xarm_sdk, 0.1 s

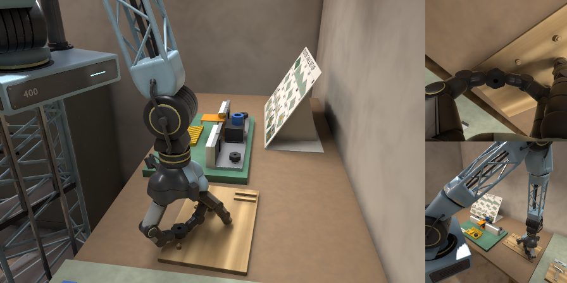R 591 -50 30, 0 0 -100, 33 94 0, 29, tips 0 -28 158, 30 107 170, 0 24 160, -30 107 170. Base. Camera 943 -490 518, -47 77 -44, 86 52 -1
arm.set_servo_cartesian([590.8, -49.9, 30.2, 179.8, -0.1, 160.9])
arm.set_gripper_position(161)
arm.move_thumb(0.0, -27.8, 157.6)
arm.move_index(30.3, 107.5, 170.2)
arm.move_middle(0.0, 24.3, 159.7)
arm.move_ring(-30.3, 107.0, 170.3)
base.move(0.0, 0.0, 0.0)

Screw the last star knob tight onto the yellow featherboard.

arm.set_servo_cartesian([583.9, -44.2, 52.5, 179.8, -0.2, 163.7])
arm.set_gripper_position(77)
arm.move_thumb(0.0, -23.6, 156.3)
arm.move_index(30.3, 100.3, 174.5)
arm.move_middle(0.0, 16.4, 156.5)
arm.move_ring(-30.3, 99.3, 174.4)
